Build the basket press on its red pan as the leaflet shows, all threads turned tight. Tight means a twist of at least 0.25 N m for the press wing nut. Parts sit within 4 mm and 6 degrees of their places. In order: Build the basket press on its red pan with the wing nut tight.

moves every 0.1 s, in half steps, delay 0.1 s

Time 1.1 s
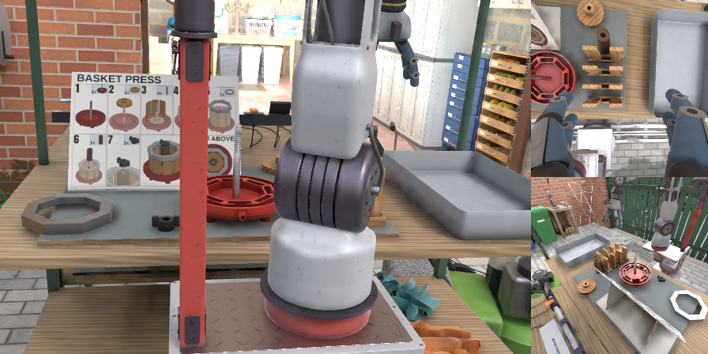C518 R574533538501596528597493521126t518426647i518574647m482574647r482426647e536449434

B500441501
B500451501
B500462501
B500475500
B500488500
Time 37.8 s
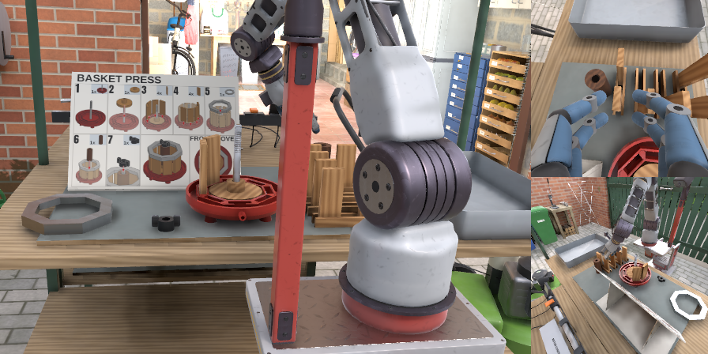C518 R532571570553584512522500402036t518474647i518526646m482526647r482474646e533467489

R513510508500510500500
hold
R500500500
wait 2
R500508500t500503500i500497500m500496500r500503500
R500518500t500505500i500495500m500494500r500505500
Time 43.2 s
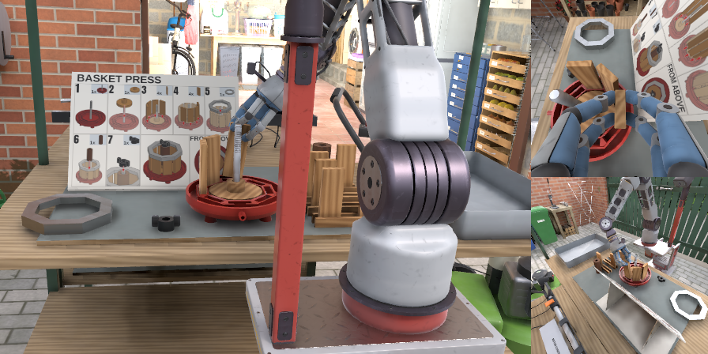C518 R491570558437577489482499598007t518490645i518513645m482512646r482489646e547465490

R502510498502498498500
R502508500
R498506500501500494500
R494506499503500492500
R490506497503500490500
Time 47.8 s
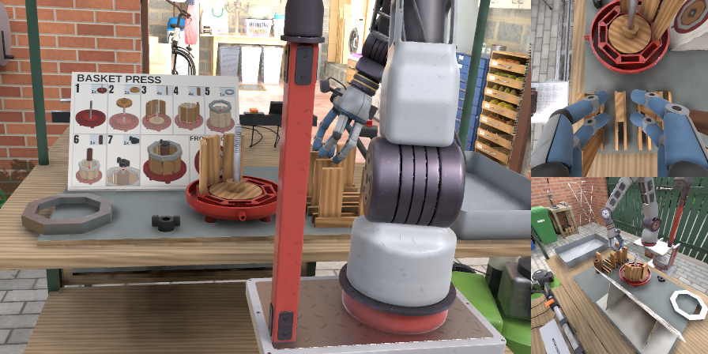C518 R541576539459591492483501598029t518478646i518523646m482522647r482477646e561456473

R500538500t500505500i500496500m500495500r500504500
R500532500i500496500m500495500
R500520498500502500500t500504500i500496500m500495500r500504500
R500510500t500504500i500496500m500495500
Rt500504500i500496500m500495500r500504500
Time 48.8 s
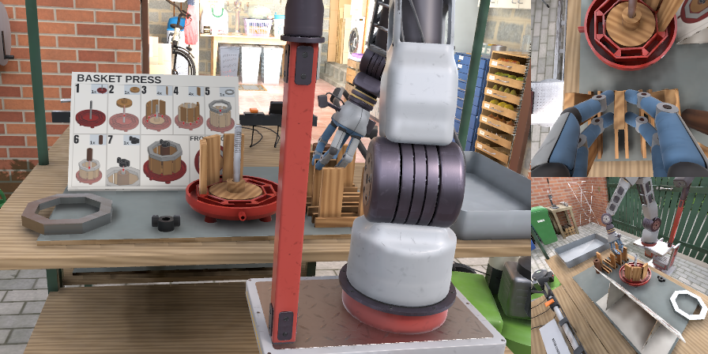C518 R541582539458591492484501599013t518486647i518515647m482514647r482486648e561458477

R496470499t500516493i500480490m500479490r500519490
R489456495502504500500t500527486i500463478m500463478r500535478
R470444490502512502500t500533479i500455467m500455467r500543468
R449438483501520504500t500532480i500456468m500456468r500542470
R424442474501530504500t500531480i500457469m500457469
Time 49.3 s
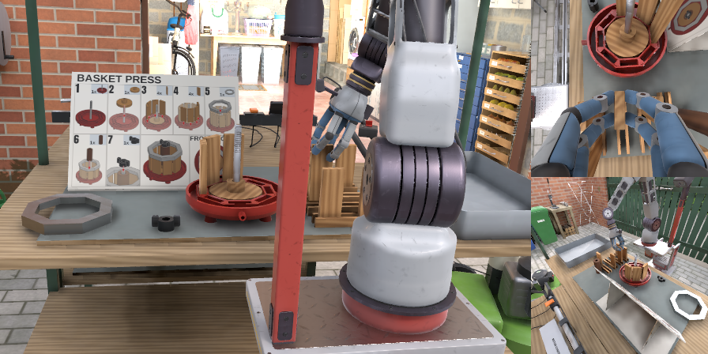C518 R533569537457590497493500600007t518489646i518512646m482512646r482489645e559454466

R405448467501540506500t500530481r500541471
R388460461501544508500i500457470m500458470r500540472
R381470460501546510500
R379484458501548510500
R379496458501548508500
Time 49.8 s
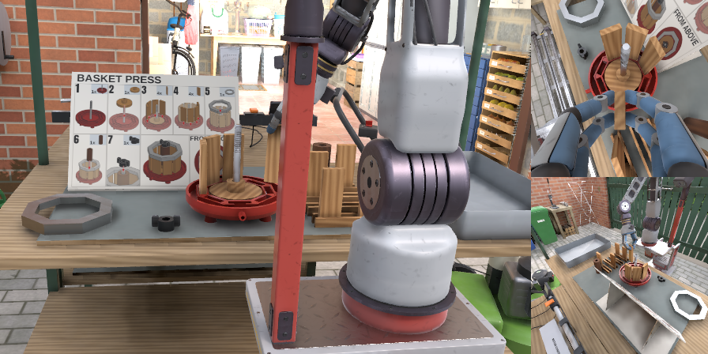C518 R508561529454588514528499596007t518489646i518512646m482512646r482489645e555449446

R386512461501544508500
R396520466503540508500
R420526473501530506500
R441526482501520504500
R469522492501512504500
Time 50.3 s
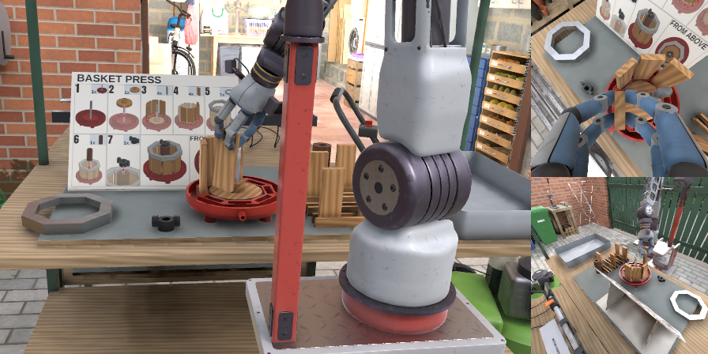C518 R484567521458586529557500582007t518489646i518512646m482512646r482489645e552449444

R488516498
R498510500
hold
R500500500
hold
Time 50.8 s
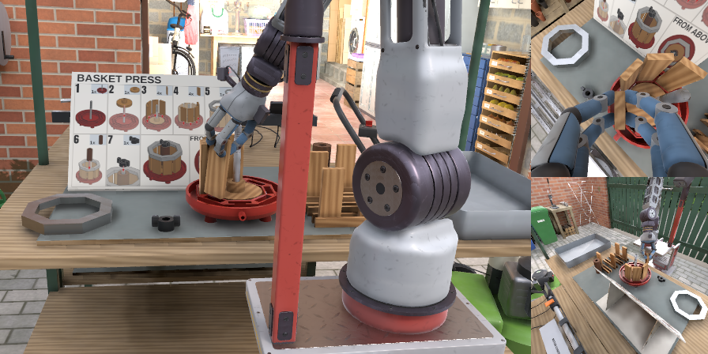C518 R483569521457585530558500582007t518489646i518512646m482512646r482489645e550450446

hold
R500500500
R500504500504498499500i500457469
R498506500506496499500
R498510500506496499500
R500510500
R502510498502498500500
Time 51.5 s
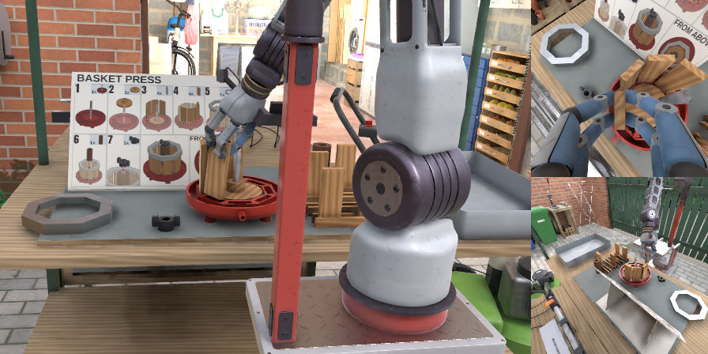C518 R483570521457584532556497583007t518489646i518512646m482512646r482489645e549450447

R502508498
R500508502497500496500
R497506505495500495500
R493506505495500493500
R491506505495500493500t500531481i500456468m500457469
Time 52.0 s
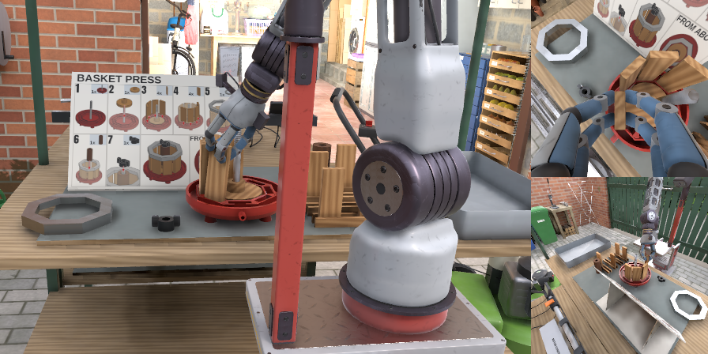C518 R482572522459586530556497583007t518490646i518512646m482512646r482489645e548450449

R491506505495500493500
R493506507495500493500
R493506505495500495500
R495506505495500495500
R497506505i500457468r500540473
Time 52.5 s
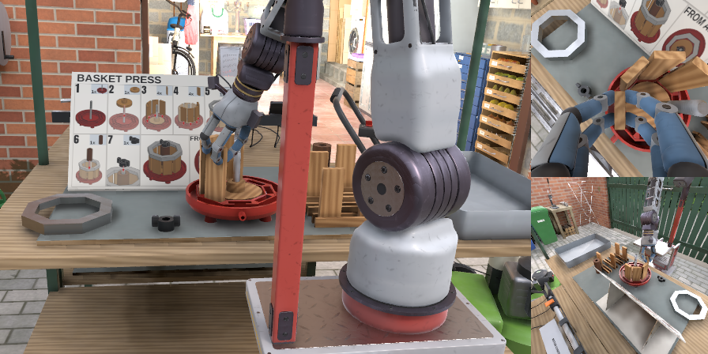C518 R480574523464589527555498583007t518490646i518512646m482512646r482488645e545451452

R498508502
R498508500
R498506500
hold
hold
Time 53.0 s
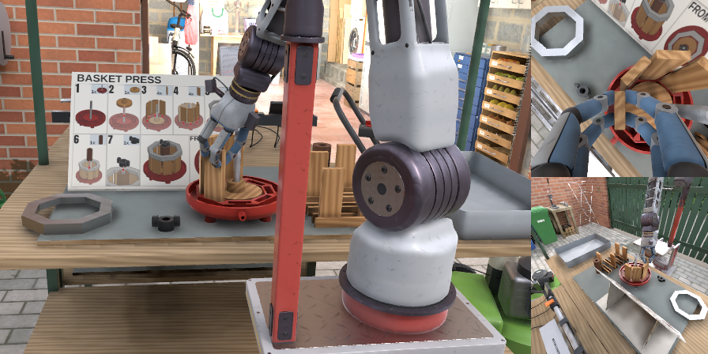C518 R480575523465590526555498583007t519490646i518512646m482511646r482488645e543452454

hold
Rt500516492i500475488m500476488r500522490
Rt499500500i500499500m500499500r500501500
Rt500499500i500501500m500501500r500499500
hold
R500496498t500500499i500500499
R500488498m500500499r500500499
R502468500500498500500t500496500i500504500m500504500r500496500
R505450503500496500500t500490500i500509500m500509500r500491500
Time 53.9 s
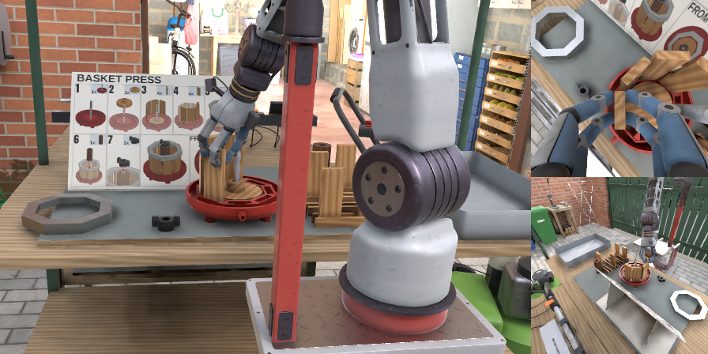C518 R480573523465590525555498584014t518486646i518516646m482515646r482485646e545451452

R516436510500488502500t500487500i500512500m500512500r500487500
R533436518500482502500t500491500i500508500m500509500r500491500
R559448532501474504500
R581464545501466506500t500499501r500499501
R601484559499462506500
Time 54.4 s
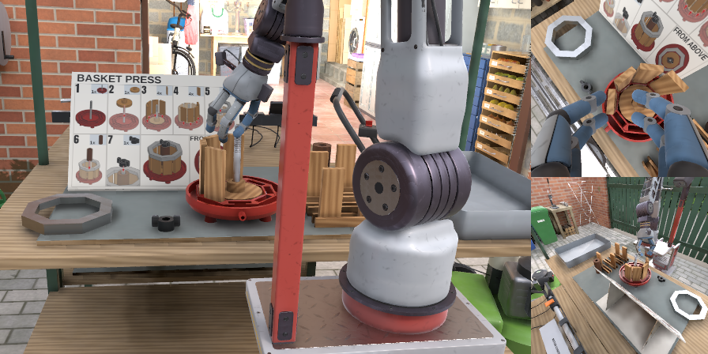C518 R491559529458589519539499592036t518474646i518526646m482526646r482474646e552450446

R612498563501462506500
R614516567501462506500
R614526565501460506500
R612540565501460504500
R609546562501462504500
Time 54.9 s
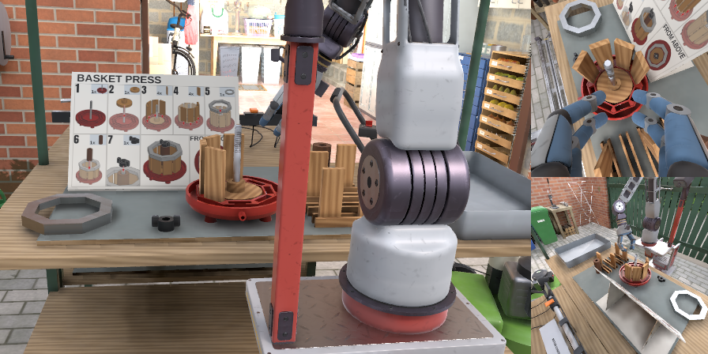C518 R516562543449586504510501600036t518474647i518526646m482526646r482474647e556453465

R596548555501466504500
R581542547501470504500
R559530532500478502500
R539520523500486500500
R517508510
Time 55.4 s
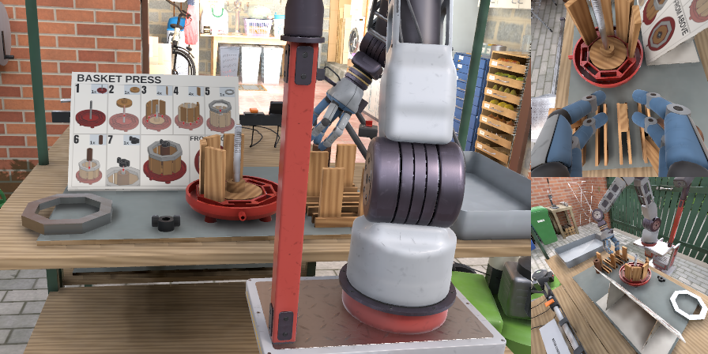C518 R537571554446584491485501599036t518474647i518526646m482526646r482474647e563461485

R505506503500498500500
hold
R500500500
hold
hold
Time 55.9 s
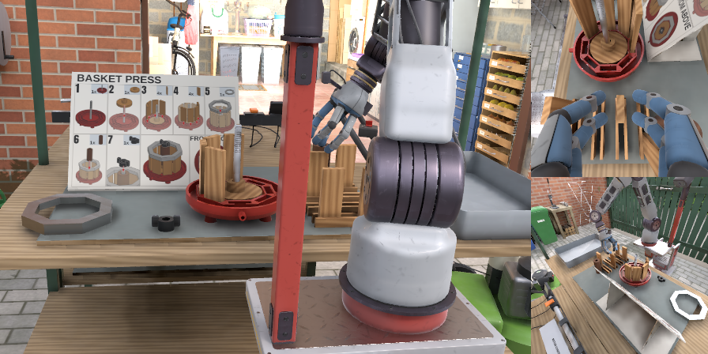C518 R538572555446584490483500598036t518474647i518526646m482526646r482474647e563462485

R500508500t500502500i500499500m500499500r500502500
R500520502t500506500i500495500m500495500r500506500
R500534502500502500500
R498542502t500506500i500495500m500495500r500506500
R500542500502502500500t500506500i500495500m500495500r500506500
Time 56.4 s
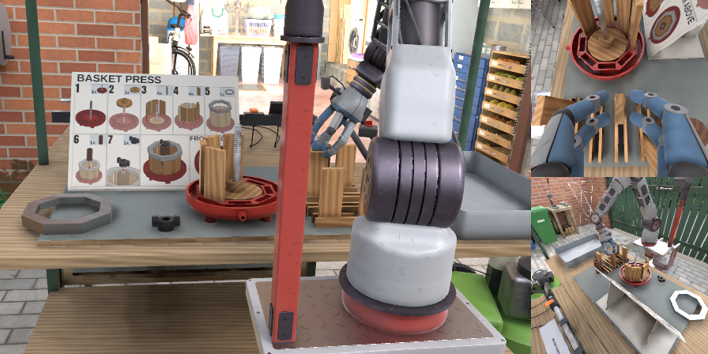C518 R538579555446584491484500599024t518481647i518521646m482521646r482480647e564464489

R500536500502502500500t500505500i500495500m500495500r500506500
R500522500t500506500i500495500m500495500r500506500
Rt500505500i500495500m500495500r500506500
R500502500t500505500i500495500m500495500r500506500
Ri500495500m500495500
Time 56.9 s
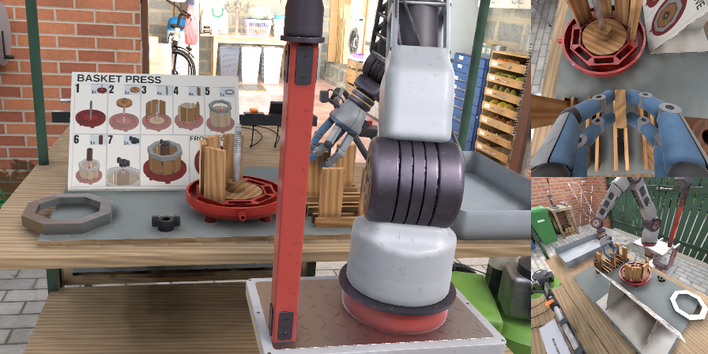C518 R538583556446584492484500599012t518488647i518516647m482515647r482487647e564465491

Rt500507497i500491497m500492497r500509496
Rt500519490i500474487m500474487r500527485
R500492500t500528483i500462475m500462475r500539473
R498480498t500525485i500464478m500464478r500536477
R494462499500504500500
R486448498500510502500t500526484i500462476m500463476r500537475
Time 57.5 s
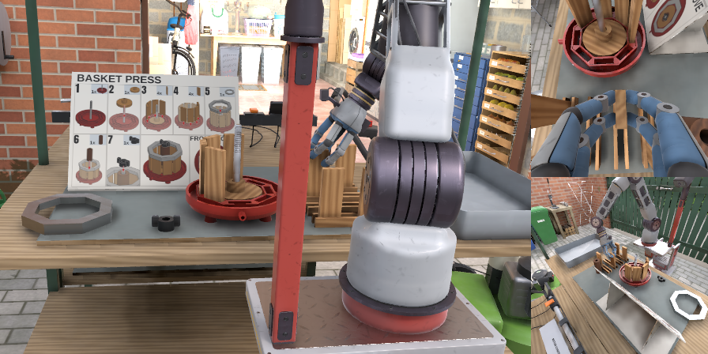C518 R538580555446584492485500599007t518490646i518514646m482513646r482490646e564464489

R469434494501524504500t500527484i500461475m500462475r500538474
R448430491501538506500
R419438487501556510500t500527483i500461473m500461474r500538473
R401454483504568512500
R397480482504570512500
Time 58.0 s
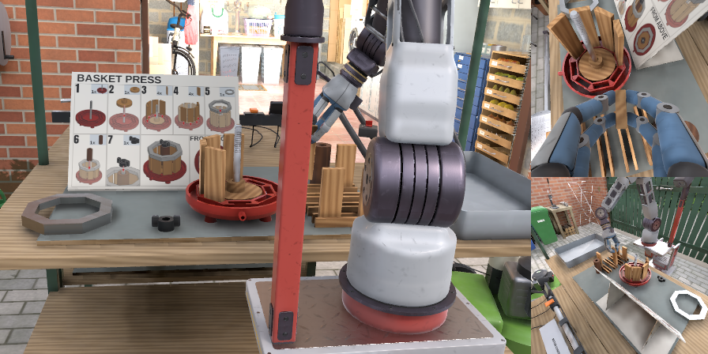C518 R522564554443581514523499597007t518490646i518513646m482513646r482490646e558455470

R403502485502564512500
R424522490501550510500t500528483i500460473m500460473r500540472
R444526492501534506500t500528482i500459472
R471526496500518502500
R488518498
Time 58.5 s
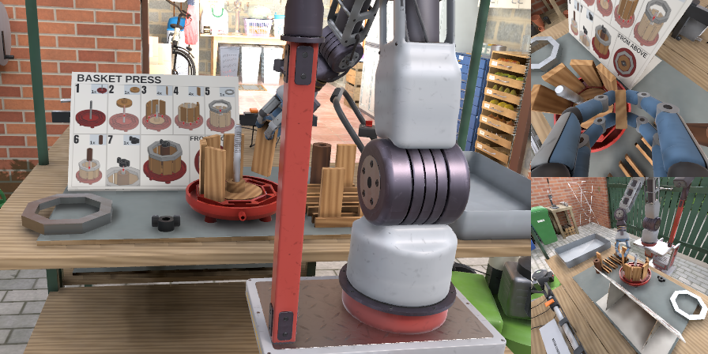C518 R505568552448577536558500582007t518490646i518513646m482513646r482490646e552453462

R498510500
hold
hold
R500500500
hold
R500502500502500500500
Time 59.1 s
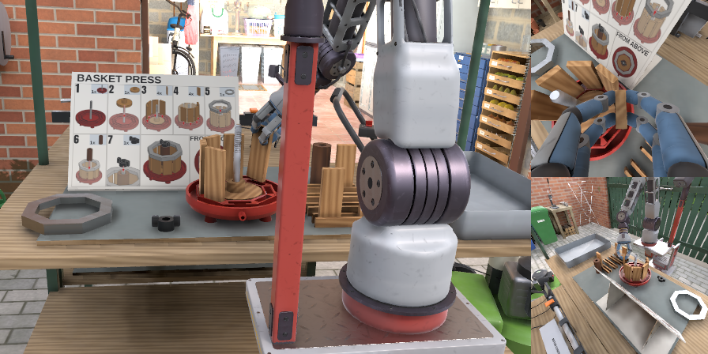C518 R505569552448577537558500582007t518490646i518513646m482513646r482490646e552453463

R498504500
R498508498502500500500
R498510498502500500500
R500510498502500500500
R502510498
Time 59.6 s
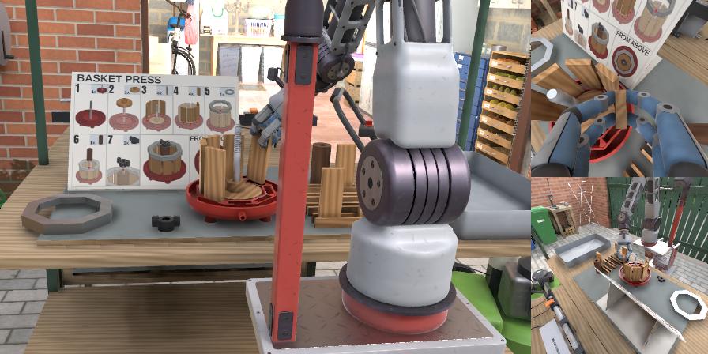C518 R505572552449577538558498582007t518490646i518513646m482513646r482490646e551453464

R502510500499500496500
R496508503497500494500
R491506505495500493500
R491506505493500491500
R491506507495500491500
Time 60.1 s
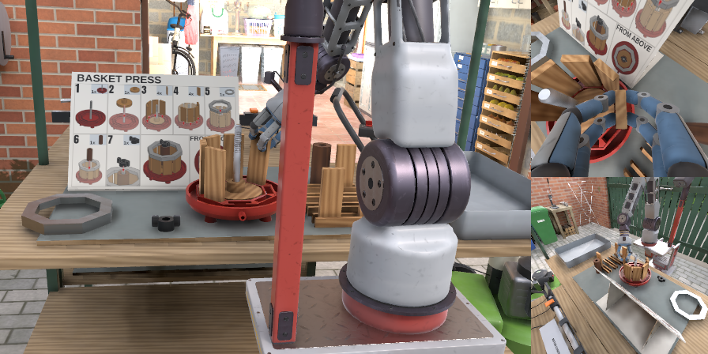C518 R504573552453580536558498582007t518490646i518513646m482513646r482490646e550454466

R491506507495500493500
R493506507495500495500
R495508505495500495500
R496510503
R498510500
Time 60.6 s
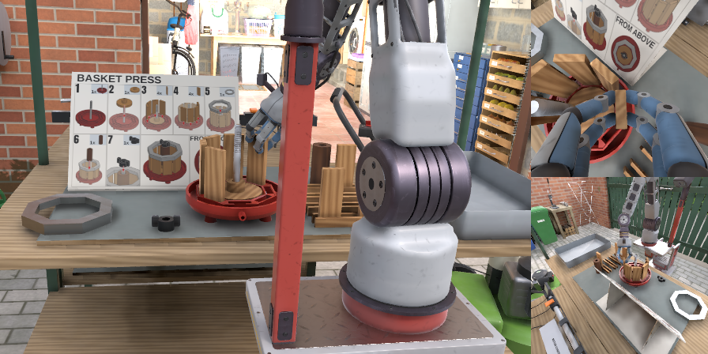C518 R502576554457584532557498582007t518490646i518513646m482513646r482490646e548455469

R500506500
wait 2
Rt500515493i500477489m500477489r500522489
Rt500499500i500499500m500499500r500501500
Ri500501500m500501500r500499500
hold
R500496500t500500499
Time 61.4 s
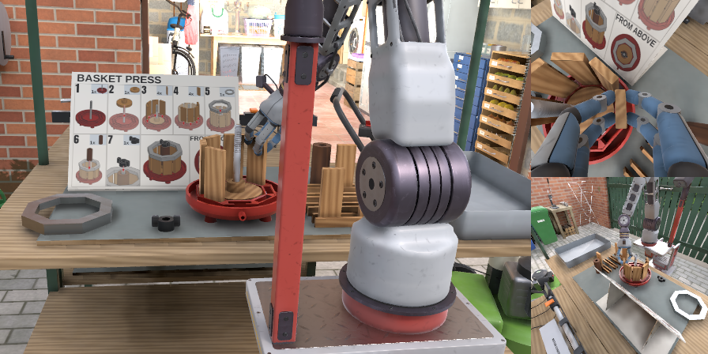C518 R502576554457584533558498582012t518488646i518516646m482516646r482488646e548455469

R502486500i500500499m500500499r500500499
R506470497500496500500t500495500i500504500m500504500r500496500
R515460490500492500500t500489500i500509500m500509500r500489500
R533462475500482500500t500487500i500512500m500512500r500486500
R555472460500470500500t500491500i500508500m500508500r500490500
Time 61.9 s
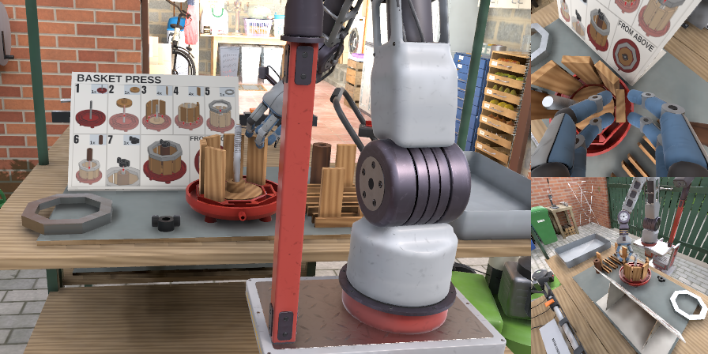C518 R505569551455584530552498585029t518478646i518523646m482523646r482479646e551453463

R581490444498456500500i500503500m500503500
R600506434498446500500t500499501
R611516426498440500500
R611518424498440500500
R601518430496444499500
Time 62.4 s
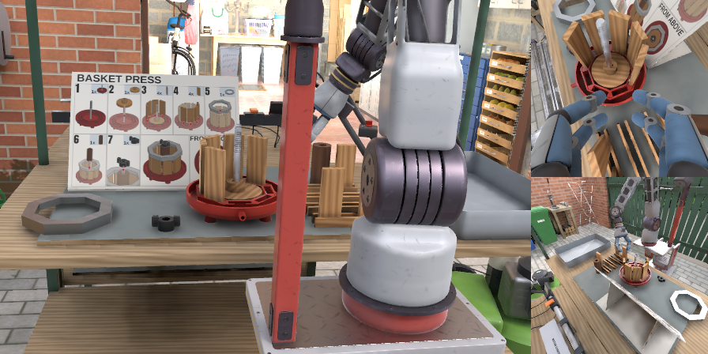C518 R531570532445583504506499600036t518474647i518526646m482526646r482474646e559452460

R589518439496452499500
R565512457498464498500
R542508470498476498500
R520504485
hold
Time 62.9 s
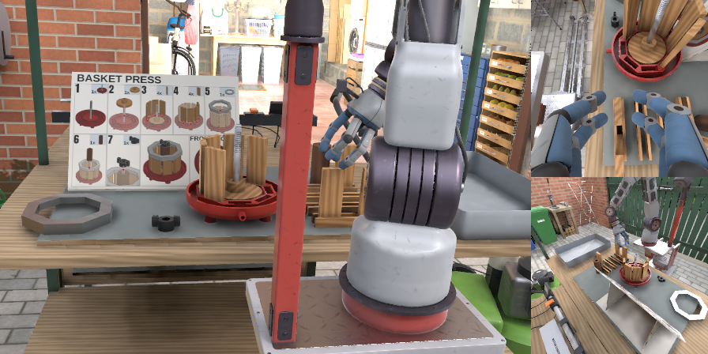C518 R543572523446584491483500599036t518474647i518526646m482526646r482474646e564453462

R500502500500498500500
hold
hold
hold
R500508500t500504500i500498501m500498501r500503501
R500518500t500505500i500496501m500496501r500504501
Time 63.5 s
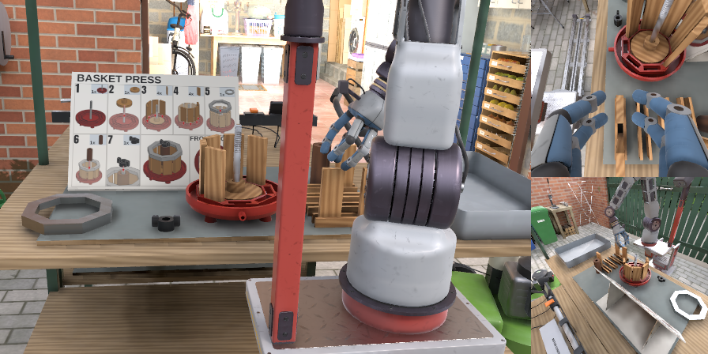C518 R543572523446584490482500598036t518474647i518526646m482526646r482474646e564453463

R500532500500502500500t500505500i500496500r500505500
R500542500t500505500i500494500m500495500r500506500
R500542500t500505500i500494500m500494500r500506500
R500536500500502498500t500505500i500495500m500494500r500505500
R500522500t500505500i500494500m500494500r500506500
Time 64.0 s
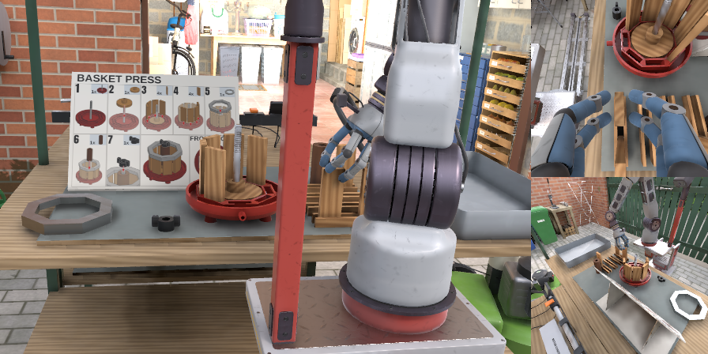C518 R543581523446584490483500599021t518482647i518519647m482519647r482482647e565455470

R500510500t500505500i500494500m500494500r500506500
Rt500505500i500494500m500494500r500506500
Rt500504500i500494500m500494500r500505500
Rt500512494i500482491m500482491r500518491
Rt500523486i500466479m500466479r500534479
